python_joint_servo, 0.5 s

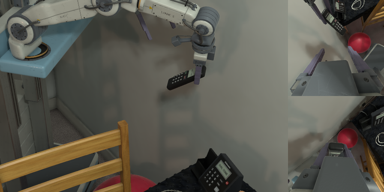R joints 5 58 44 19 83 -9, 858 -156 321, -4 33 -94, 1 -94 -33, 46. L joints -35 14 106 -19 36 -12, 708 -58 411, 46 -9 -88, -78 -52 -35, 80. Torso joints 783. Camera 949 -1368 1085, -18 79 -58, 97 24 3
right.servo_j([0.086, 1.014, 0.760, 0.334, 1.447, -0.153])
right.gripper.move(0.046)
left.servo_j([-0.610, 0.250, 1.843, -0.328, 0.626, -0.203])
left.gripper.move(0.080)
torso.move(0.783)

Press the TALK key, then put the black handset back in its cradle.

right.servo_j([0.154, 1.063, 0.856, 0.355, 1.099, -0.622])
right.gripper.move(0.036)
left.servo_j([-0.597, 0.268, 1.871, -0.319, 0.655, -0.069])
